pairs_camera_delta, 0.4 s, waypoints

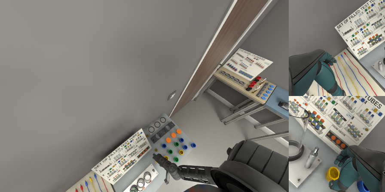R 117 567 843, 0 56 83, -73 -57 38, 49, tips 15 15 124, 24 79 126, 6 79 125, -10 40 66. L -247 749 478, 0 56 83, 59 67 -46, 96, tips 15 12 123, 21 -106 124, 4 -106 125, -13 -107 122. Base. Camera 1058, 0 -56 -83

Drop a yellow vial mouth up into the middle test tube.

R: position x=+0 y=+10 z=+15 rotation rx=+0.0 ry=+0.1 rz=+0.0 grip=-13 thumb thumb_x=+0 thumb_y=+7 thumb_z=+0 index index_x=+0 index_y=-8 index_z=+0 middle middle_x=+0 middle_y=-7 middle_z=+0 ring ring_x=+0 ring_y=+0 ring_z=-1 | L: position x=+0 y=+0 z=+0 middle middle_x=+0 middle_y=+0 middle_z=+0 | base forward=+0 left=+0 turn_left=+0.0
